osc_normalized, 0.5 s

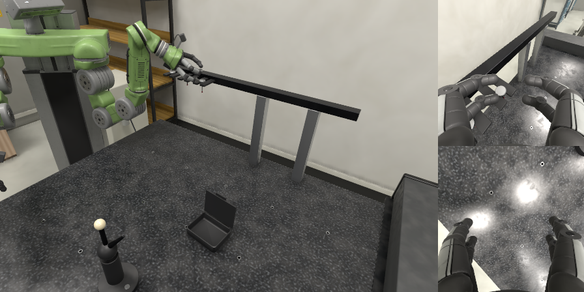R 652 -4 158, 7 15 -99, 94 31 11, 126, tips 18 -74 147, 18 74 147, -18 74 147, -18 -74 147. L 283 622 384, 9 85 -53, 99 -15 -7, 38, tips 18 27 130, 18 -27 131, -18 -27 131, -18 27 130. Camera 1277 467 704, -82 20 -54, 21 98 4

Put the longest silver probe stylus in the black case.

[0.000, 0.000, 0.000, 0.000, 0.000, 0.000, -1.00, 0.000, 0.000, 0.000, 0.000, 0.000, 0.000, 0.000, 0.000, 0.000, 0.000, 0.000, 0.000, -0.135, -0.003, 0.021, 0.031, -0.102, 0.102, 0.40, 0.000, 0.000, 0.000, 0.000, 0.000, 0.000, 0.000, 0.000, 0.000, 0.000, 0.000, 0.000]
